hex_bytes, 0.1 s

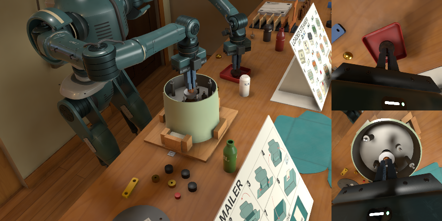R 28 580 914, 0 100 1, 82 0 58, 7. L 251 719 1258, 0 100 1, 96 0 27, 7. Base. Camera 761, -6 60 80, 100 10 0

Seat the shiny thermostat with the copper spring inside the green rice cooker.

7FF801813800800800FEE800800800800800800FF2800800800
